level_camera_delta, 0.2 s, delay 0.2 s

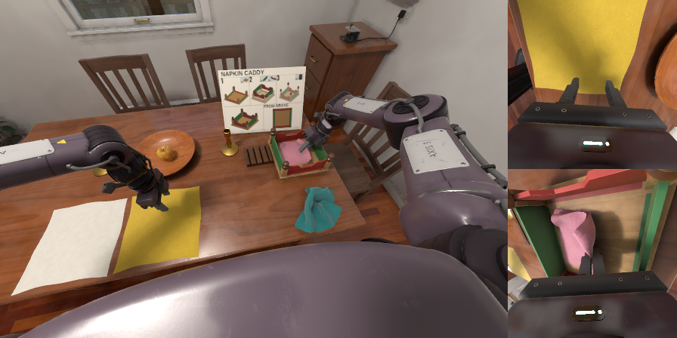R 233 623 527, -45 89 -10, 87 46 18, 3. L -311 554 237, 0 100 0, -19 0 98, 50. Base. Head -12 56. Camera 665, 0 83 56, 100 0 0

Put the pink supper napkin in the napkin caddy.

R505503501500500501497 L500500500 B500500500
